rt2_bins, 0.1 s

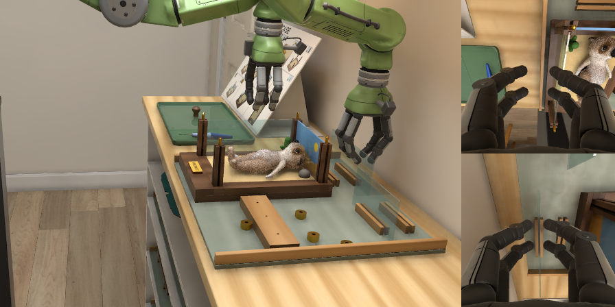R 657 -34 77, 0 1 -100, -100 0 0, 15, tips 18 -15 147, 18 16 146, -18 15 147, -18 -15 146. L 484 135 145, 0 2 -100, -1 -100 -2, 31, tips 19 24 147, 18 -23 146, -18 -23 146, -18 24 147. Base. Camera 108 -1015 455, 25 91 -34, 97 -24 7

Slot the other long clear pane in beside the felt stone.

0 128 128 128 128 128 128 224 128 128 128 128 128 128 128 128 128 128 128 128 123 149 129 128 128 128 191 128 128 128 128 128 128 128 128 128 128 128 128 128 128 128
